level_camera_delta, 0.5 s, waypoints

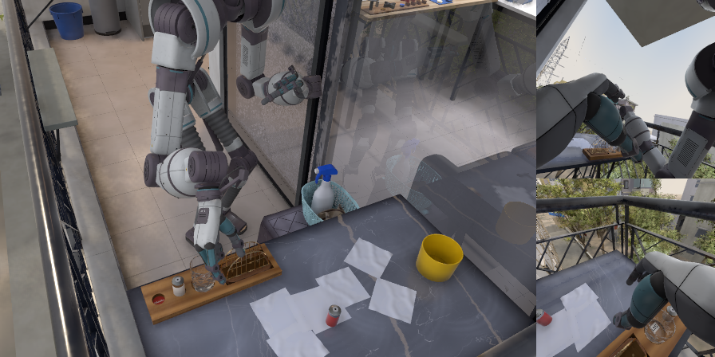R -51 880 689, 45 86 -23, -44 -1 -90, 49, tips 21 10 153, 21 105 154, 9 54 92. L 52 765 1334, -80 16 -57, -28 75 60, 119, tips 21 14 152, 30 -130 154, 6 -130 154. Base. Camera 1767, 3 65 76, 100 -5 0

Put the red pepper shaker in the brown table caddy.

R643526482500524500499t500501500i500500500m500500500 L500500500t500500500i500500500m500500500 B500500500
